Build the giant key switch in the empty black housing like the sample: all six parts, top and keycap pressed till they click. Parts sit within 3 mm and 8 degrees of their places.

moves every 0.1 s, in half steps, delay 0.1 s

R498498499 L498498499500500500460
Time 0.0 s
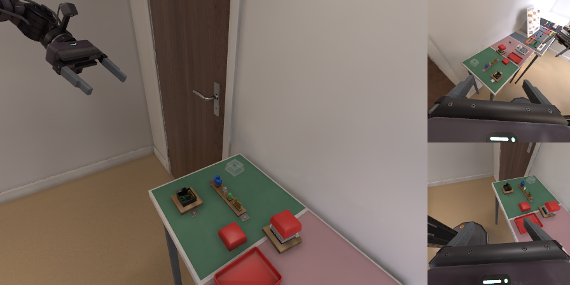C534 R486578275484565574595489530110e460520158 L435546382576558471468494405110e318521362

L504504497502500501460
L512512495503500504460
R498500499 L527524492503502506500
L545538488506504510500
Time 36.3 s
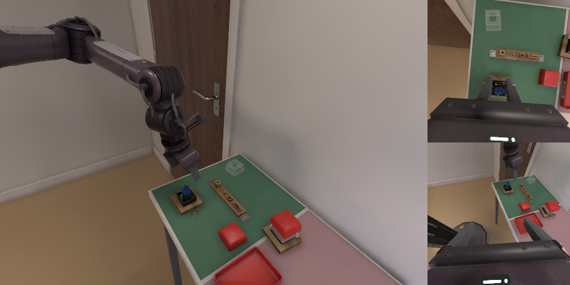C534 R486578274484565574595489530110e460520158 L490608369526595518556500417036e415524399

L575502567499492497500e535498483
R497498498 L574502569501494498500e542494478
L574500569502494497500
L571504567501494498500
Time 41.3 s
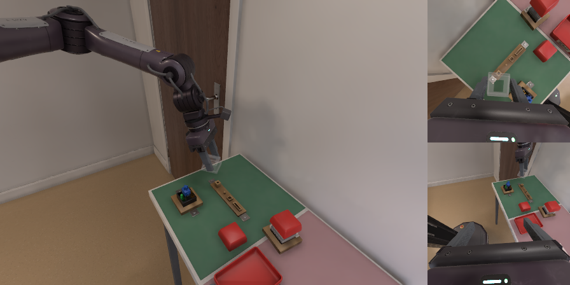C534 R487578275484565574595489530110e460519158 L502607377532594489464501407049e411518401

L460500462500536500500
L457500462498536499500
L456498464498536499500
L458498465500536500500
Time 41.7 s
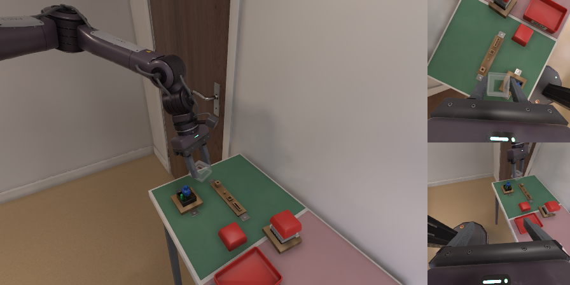C534 R487578274484565574595489530110e460519158 L493607368527594480440500420049e406518403

L459500463500534500500
L463504468500532500500
L469506474500530500500
L481510485499522502500
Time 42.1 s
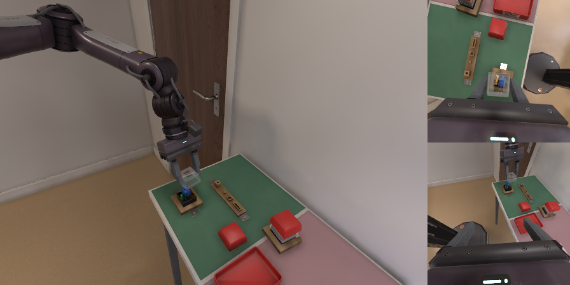C534 R487578274484565574595489530110e460519158 L485608361521594474421500438049e404518403

L490512494499514502500
L497508498
L498502499
hold
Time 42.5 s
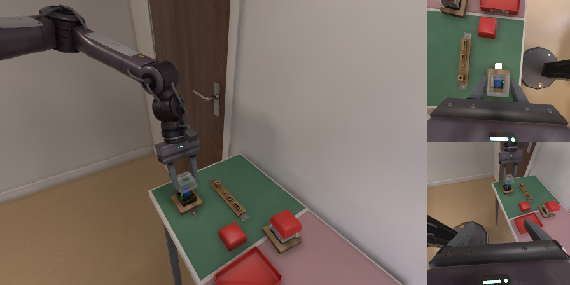C534 R487578275484565574595489530110e460519158 L483610359518594471416499446049e405518403

hold
L497510501e508494498
L497522501501500498500e510500499
L499532502
L497540501
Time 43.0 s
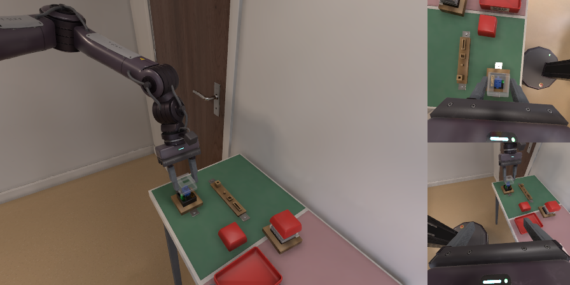C534 R486578274484565574595489530110e460519158 L483612360518594472416500446049e405518403

L497540501
L498534499
L498528499
L498524499
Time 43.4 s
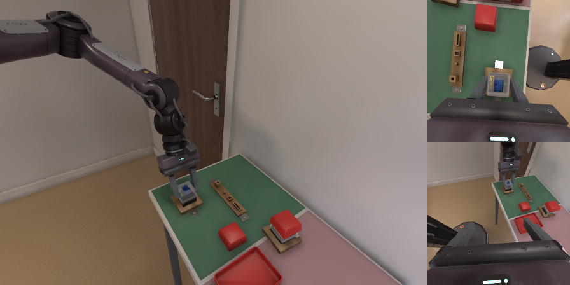C534 R487578275484565574595489530110e460519158 L483621360518594472416500446049e407521402

L497528501
L497534501
L497536501
hold
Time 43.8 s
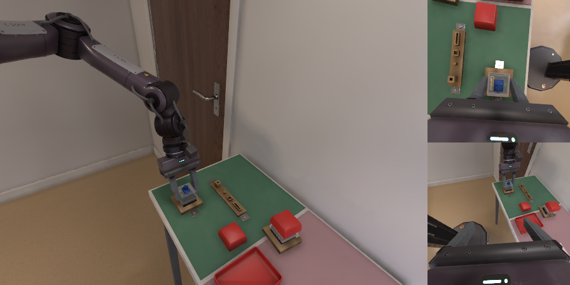C534 R486578274484565574595489530110e460520158 L483622360519594472416501445049e408522402

hold
hold
L496526500
L496516500
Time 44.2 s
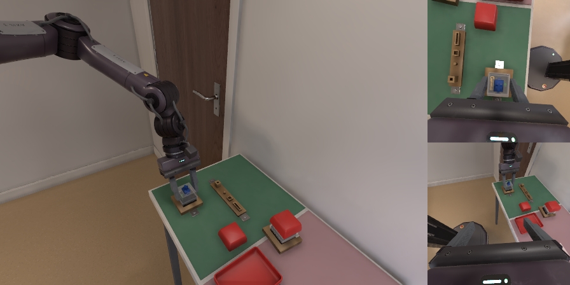C534 R486578274484565574595489530110e460521158 L483622360519594472416501446049e408522402

L497504501
L498496499
L498494499
hold
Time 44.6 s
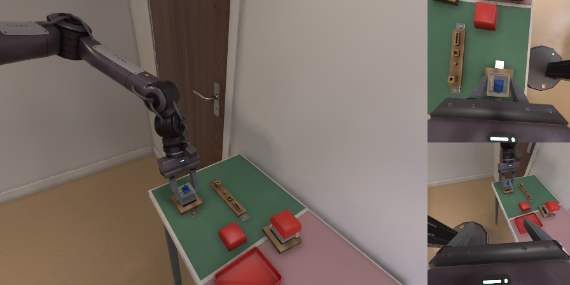C534 R487578274484565574595489530110e460520158 L483622360519594472416500445049e407522402

hold
hold
L498494499500500500513
hold
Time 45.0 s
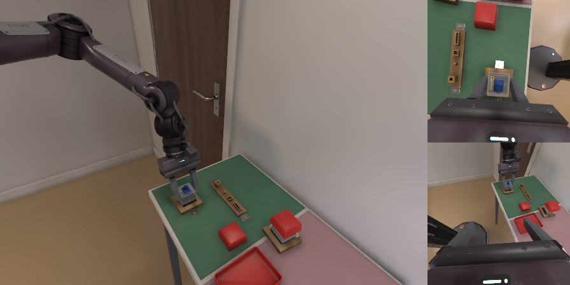C534 R487578275484565574595489530110e460519158 L483622360519594472416500445049e407522402

hold
hold
hold
hold
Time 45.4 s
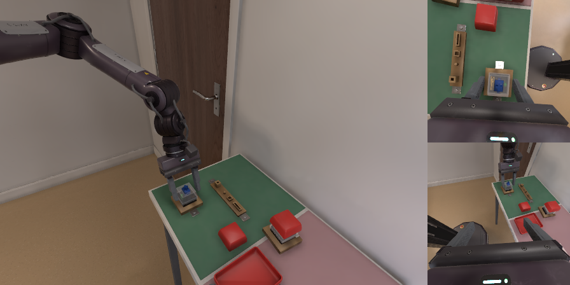C534 R486578274484565574595489530110e460519158 L483621360519594472416501445062e407522402

L497498501
L497490501
L498476499
L499454497
L504438493500500500510
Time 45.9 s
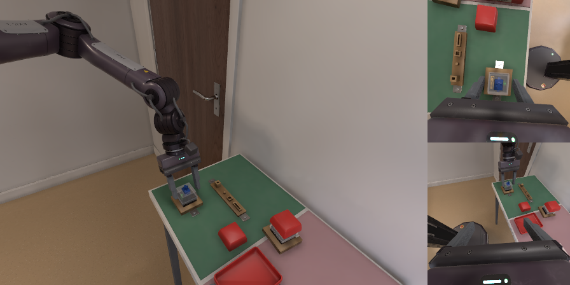C534 R487578275484565574595489530110e460519158 L483619360519594472416500445062e406521403

L527448472502502501500
L553472449
L567490437502502501500
L569500433502504501500e590500458
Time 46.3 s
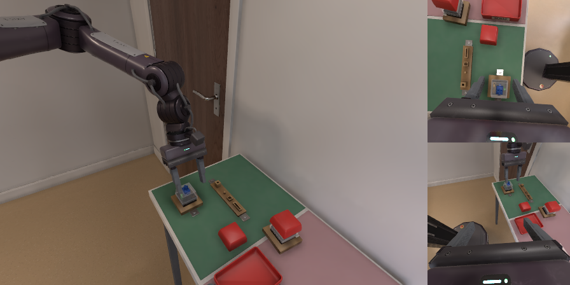C534 R486578275484565574595489530110e460519158 L489608354518594472416501446068e412518401

L569502433e588498453
L565502436500502500500
L562512438500504500500
L556524444
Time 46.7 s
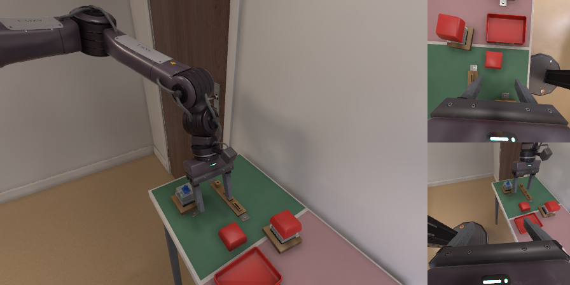C534 R487578274484565574595489530110e460519158 L506609340516595473415500448072e431518391

L543542460500502500500
L524554477
L508548490501500498500
L500530500501500498500
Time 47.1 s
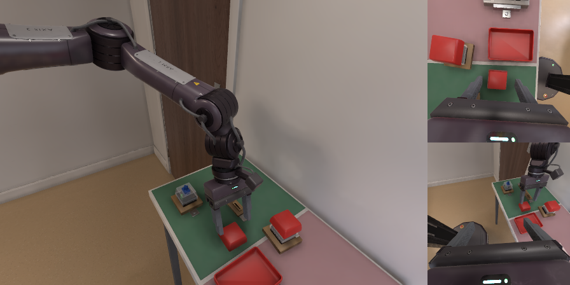C534 R487578274484565574595489530110e460519158 L515616331515595473414499450072e442523380

L496512503
hold
hold
hold
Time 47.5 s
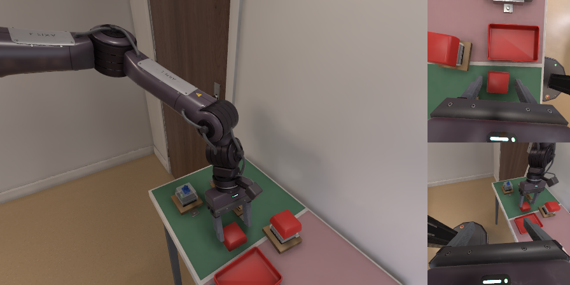C534 R487578274484565574595489530110e460519158 L516622330516595473413500450072e443525379

L497510501
L496522503
L496526503
L497522501
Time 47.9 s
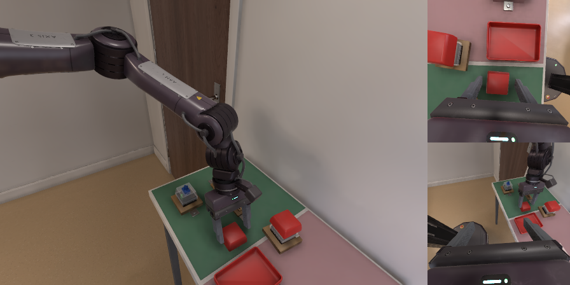C534 R487578274484565574595489530110e460519158 L516625330516595473413500450072e443527378

L496512500
hold
hold
L499498502500500500474
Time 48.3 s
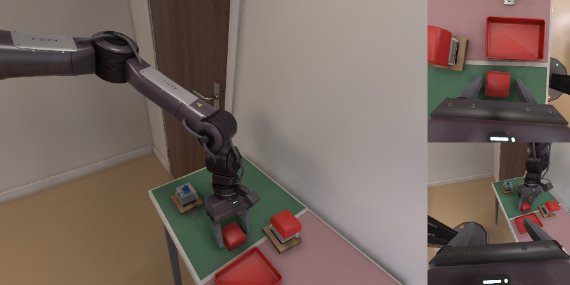C534 R487578274484565574595489530110e460519158 L516628330516595473413500450072e444528378

L499500502
hold
hold
hold
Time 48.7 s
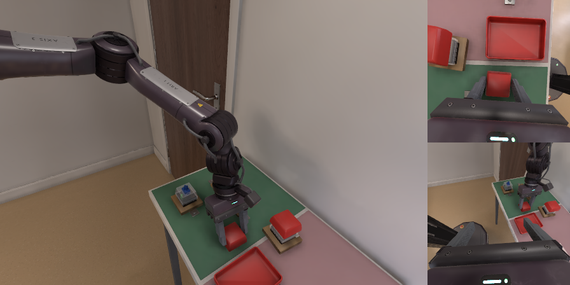C534 R487578274484565574595489530110e460519158 L516628330515595473413500450056e444528377

hold
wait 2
L497486501
L497468501
L494442503
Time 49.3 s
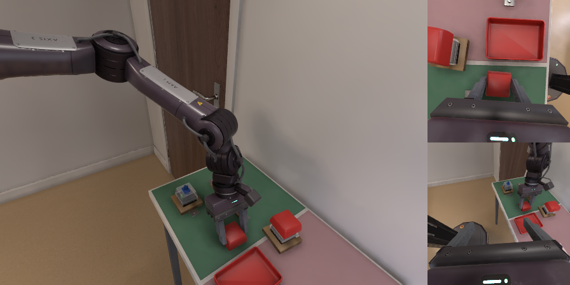C534 R487578274484565574595489530110e460519158 L516626330516595473414500450055e444528378

L486422508500498500500
L469420526
L450434545500498500500
L434460562
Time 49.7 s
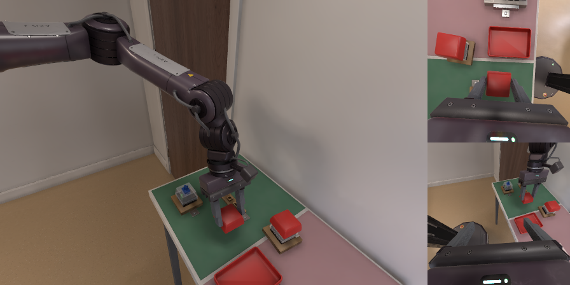C534 R487578274484565574595489530110e460519158 L512611334516595474414500449055e439520384

L424484570500498500500
L421496573500496500500
L422498571
L426500567499498502500
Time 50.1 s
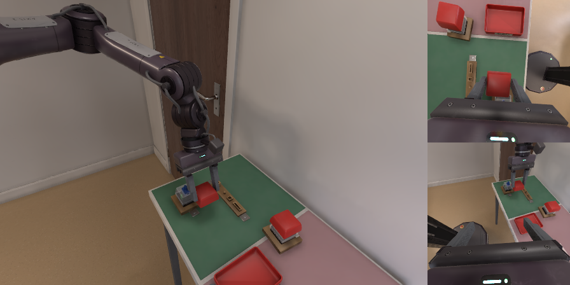C534 R487578275484565574595489530110e460519158 L495607349517595474415501447055e422517396

L435502560
L455512539500498500500
L479518518
L493512505
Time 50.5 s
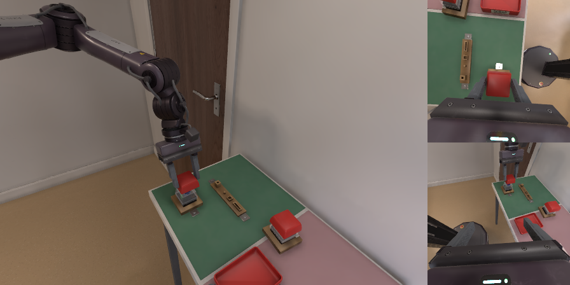C534 R486578275484565574595489530110e460519158 L483609359517595474416500446055e406517403

hold
L498500499
hold
hold
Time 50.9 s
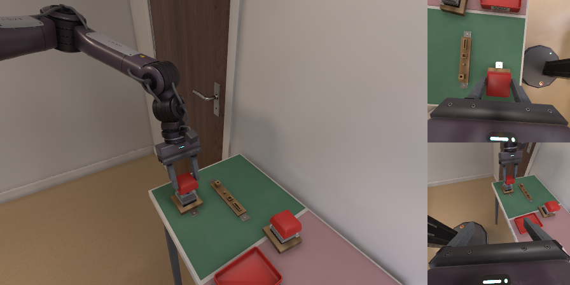C534 R487578274484565574595489530110e460520158 L483610360517595474416500445055e405518403

hold
L500506500e510494499
L500516500e513498498
L500522500
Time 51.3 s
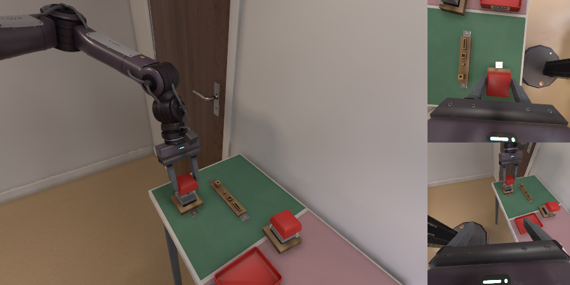C534 R487578275484565574595489530110e460519158 L483611360517595474416500446055e406517403

L498524499
L497524501
L498524499
L498524499
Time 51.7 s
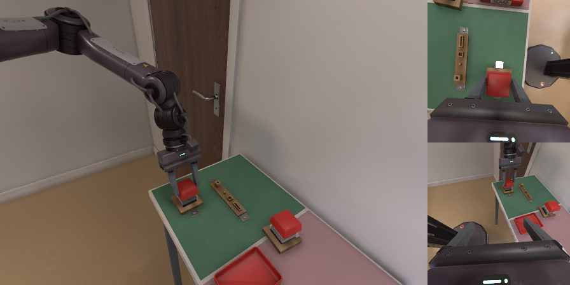C534 R487578274484565574595489530110e460519158 L483616360517595474416500446055e407519402

L497524501
L497532501
L497538501
hold
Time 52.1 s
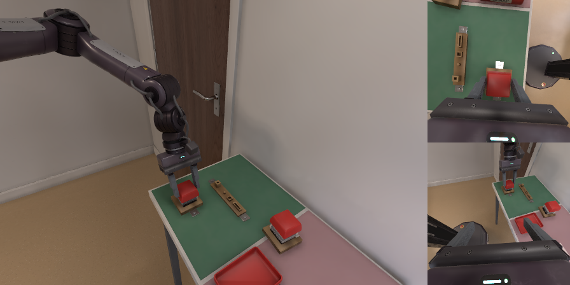C534 R486578274484565574595489530110e460520158 L483618360518595474416501446055e408520402

hold
L496528503
L496518503
L496504503
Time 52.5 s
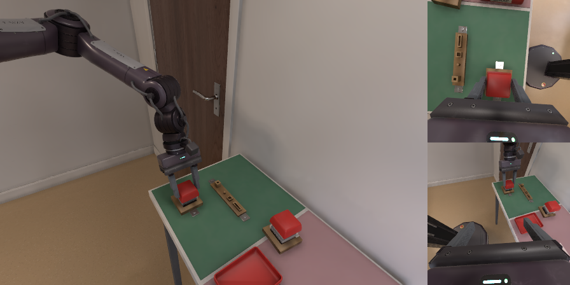C534 R486578274484565574595489530110e460521158 L483618359518595474416501446055e409520402

L496490503
L496482503
L496480503
L497486501
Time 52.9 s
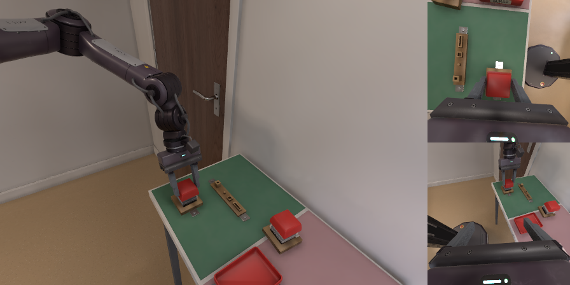C534 R487578275484565574595489530110e460520158 L483616360517595473416500446055e408520402

hold
hold
L499492502500500500515
hold
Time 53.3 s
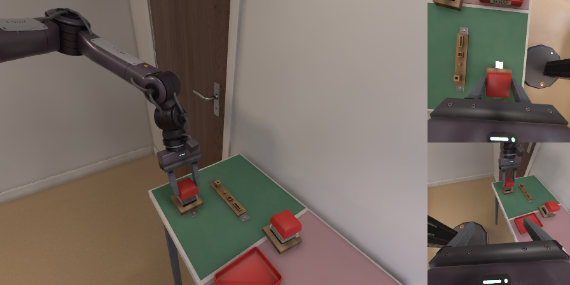C534 R487578275484565574595489530110e460519158 L483616360517595473416500446055e407519402

hold
hold
L496496500502500501500
hold
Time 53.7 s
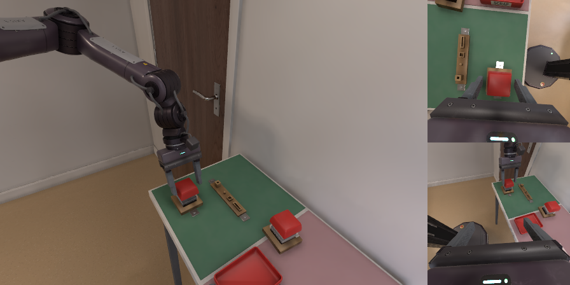C534 R486578274484565574595489530110e460519158 L483615360517595474416500445070e407519402

L498496499
L497484501
L494462499
L489442496
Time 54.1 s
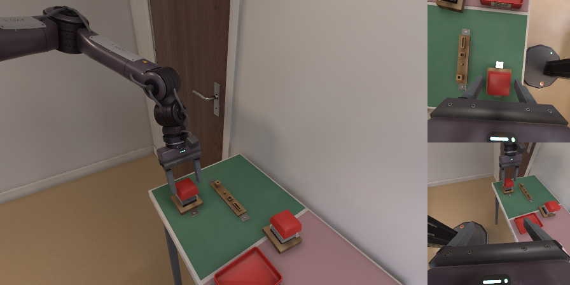C534 R487578275484565574595489530110e460519158 L483612360517595474416500445070e407518402

L470434492
L442440484
L426452477
L426462477
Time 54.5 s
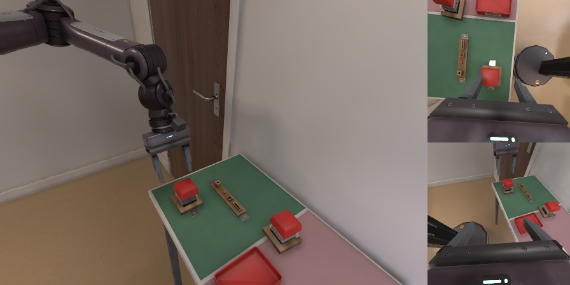C534 R487578274484565574595489530110e460519158 L475599357517595474416500445070e399515404

L440474480
L459484487
L479492493
L492496498
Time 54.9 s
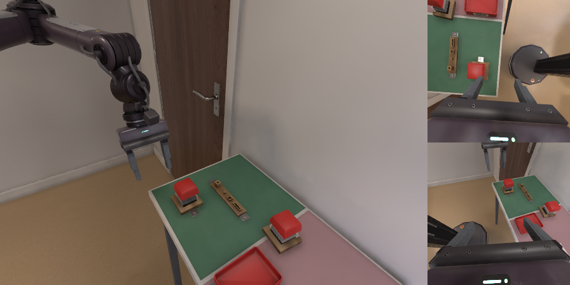C534 R486578274484565574595489530110e460520158 L463594353517595474416500445070e388514405

hold
hold
hold
hold
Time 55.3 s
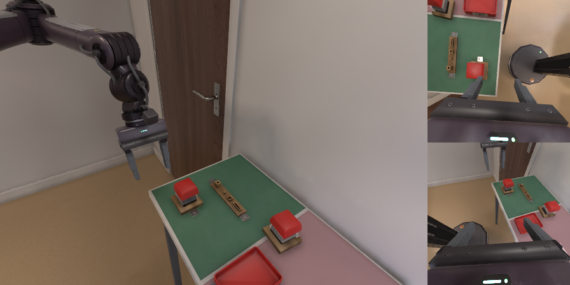C534 R487578275484565574595489530110e460520158 L463594353517595474416500445070e387514405

hold
hold
hold
hold
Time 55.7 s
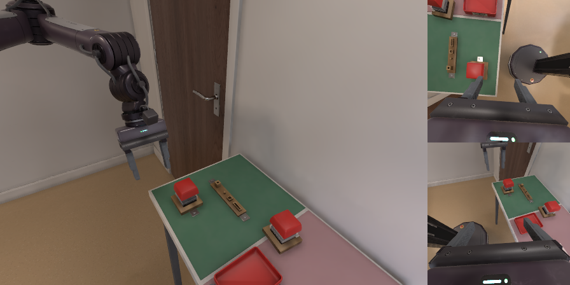C534 R487578274484565574595489530110e460520158 L463594353517595474416500445070e387514405

hold
hold
hold
hold
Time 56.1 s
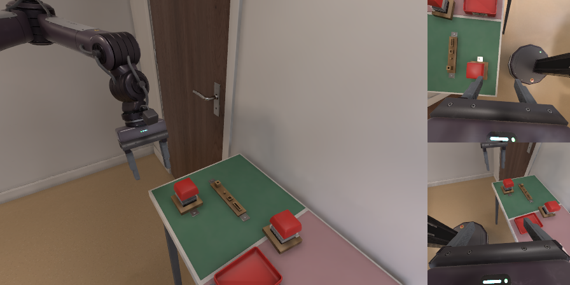C534 R487578274484565574595489530110e460520158 L463594353517595474416500445070e387514405

done
